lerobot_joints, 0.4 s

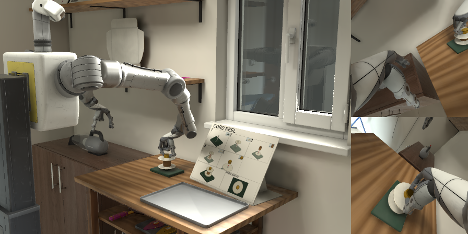R joints 83 22 -137 53 19 40 63, 694 -18 86, 1 2 -100, -6 100 2, 14, tips 16 30 122, 17 74 124, 7 47 80, -11 43 71. L joints 67 79 -81 127 -137 64 -95, 518 289 218, 0 0 -100, -99 -12 0, 104, tips 9 11 133, 26 -112 135, 7 -113 135, -11 -43 71. Torso joints 881. Base. Camera -703 -1446 673, 70 69 -19, 70 -72 -1
{"right_j1.pos": 83.3, "right_j2.pos": 21.6, "right_j3.pos": -136.7, "right_j4.pos": 53.2, "right_j5.pos": 19.4, "right_j6.pos": 39.5, "right_j7.pos": 63.5, "right_grip.pos": 13, "right_thumb_x.pos": 16.3, "right_thumb_y.pos": 30.3, "right_thumb_z.pos": 122.5, "right_index_x.pos": 17.4, "right_index_y.pos": 74.0, "right_index_z.pos": 124.4, "right_middle_x.pos": 7.0, "right_middle_y.pos": 46.9, "right_middle_z.pos": 79.7, "right_ring_x.pos": -10.7, "right_ring_y.pos": 43.3, "right_ring_z.pos": 71.5, "left_j1.pos": 66.5, "left_j2.pos": 78.6, "left_j3.pos": -80.9, "left_j4.pos": 126.6, "left_j5.pos": -137.4, "left_j6.pos": 63.9, "left_j7.pos": -94.7, "left_grip.pos": 100, "left_thumb_x.pos": 8.7, "left_thumb_y.pos": 10.6, "left_thumb_z.pos": 132.6, "left_index_x.pos": 25.8, "left_index_y.pos": -112.3, "left_index_z.pos": 134.7, "left_middle_x.pos": 6.8, "left_middle_y.pos": -112.8, "left_middle_z.pos": 135.4, "left_ring_x.pos": -11.1, "left_ring_y.pos": -43.1, "left_ring_z.pos": 71.1, "t1.pos": 881.4, "forward.pos": 0.0, "left.pos": 0.0, "turn_left.pos": 0.0}

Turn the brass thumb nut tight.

{"right_j1.pos": 82.7, "right_j2.pos": 29.0, "right_j3.pos": -127.4, "right_j4.pos": 71.9, "right_j5.pos": 23.7, "right_j6.pos": 9.8, "right_j7.pos": 73.9, "right_grip.pos": 0, "right_thumb_x.pos": 16.5, "right_thumb_y.pos": 37.9, "right_thumb_z.pos": 120.2, "right_index_x.pos": 18.5, "right_index_y.pos": 63.9, "right_index_z.pos": 120.6, "right_middle_x.pos": 7.0, "right_middle_y.pos": 46.9, "right_middle_z.pos": 76.7, "right_ring_x.pos": -10.7, "right_ring_y.pos": 43.3, "right_ring_z.pos": 68.5, "left_j1.pos": 66.6, "left_j2.pos": 78.5, "left_j3.pos": -80.8, "left_j4.pos": 126.6, "left_j5.pos": -137.4, "left_j6.pos": 64.0, "left_j7.pos": -94.6, "left_grip.pos": 100, "left_thumb_x.pos": 8.7, "left_thumb_y.pos": 10.7, "left_thumb_z.pos": 132.6, "left_index_x.pos": 25.7, "left_index_y.pos": -112.0, "left_index_z.pos": 135.2, "left_middle_x.pos": 6.7, "left_middle_y.pos": -111.9, "left_middle_z.pos": 134.7, "left_ring_x.pos": -11.1, "left_ring_y.pos": -43.1, "left_ring_z.pos": 71.2, "t1.pos": 881.2, "forward.pos": 0.0, "left.pos": 0.0, "turn_left.pos": 0.0}
